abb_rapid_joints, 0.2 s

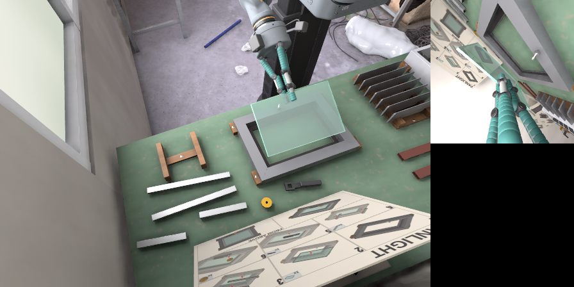R joints 31 65 40 132 59 76 -102, 427 -360 126, 89 0 -45, -45 0 -89, 11. Torso joints 761. Base. Camera 799 -657 661, -50 9 -86, 32 94 -9
MoveAbsJ [31.5,64.8,40.1,131.8,58.5,75.8,-102.5], vmax, fine, tool0;
g_MoveTo 10.6;
Set_torso [760.9];
Set_base [0.0,0.0,0.0];

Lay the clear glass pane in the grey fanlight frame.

MoveAbsJ [31.2,65.3,41.5,131.6,59.1,75.6,-103.8], vmax, fine, tool0;
g_MoveTo 0.0;
Set_base [0.0,-0.1,0.0];
